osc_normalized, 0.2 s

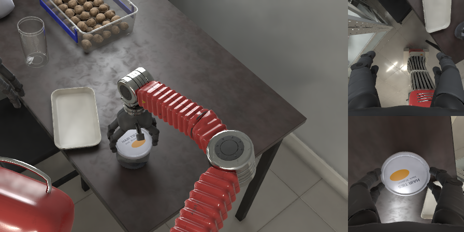R 607 -148 829, 0 0 -100, -36 93 0, 101, tips 19 -60 147, 18 57 147, -18 57 147, -18 -59 146. L 533 203 1045, 0 0 -100, 0 -100 0, 126, tips 18 74 147, 18 -74 147, -18 -74 147, -18 74 147. Camera -190 -226 1950, 63 -2 -78, 9 -99 10

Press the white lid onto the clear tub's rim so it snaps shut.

[0.000, 0.000, 0.000, 0.000, 0.000, 0.000, -0.37, 0.000, 0.000, 0.000, 0.000, 0.000, 0.000, 0.000, 0.000, 0.000, 0.000, 0.000, 0.000, 0.000, 0.000, 0.000, 0.000, 0.000, 0.000, -1.00, 0.000, 0.000, 0.000, 0.000, 0.000, 0.000, 0.000, 0.000, 0.000, 0.000, 0.000, 0.000]
